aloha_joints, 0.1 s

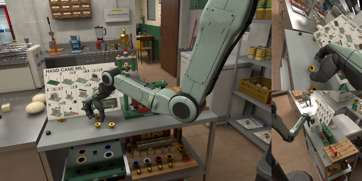R joints -12 9 94 0 -66 0, 628 136 40, 0 0 -100, 98 21 0, 54, tips 20 20 149, 30 92 150, 9 93 150, -13 48 79. Torso joints 834. Camera -122 492 515, 71 -59 -39, -66 -75 -5
[-0.208, 0.159, 1.642, 0.004, -1.159, -0.004, 0.47, 0.020, 0.020, 0.149, 0.030, 0.092, 0.150, 0.009, 0.093, 0.150, -0.013, 0.048, 0.079, 0.834]

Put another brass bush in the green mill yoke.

[-0.207, 0.154, 1.623, 0.003, -1.131, -0.003, 0.47, 0.019, 0.019, 0.149, 0.030, 0.092, 0.150, 0.009, 0.093, 0.150, -0.013, 0.048, 0.079, 0.834]
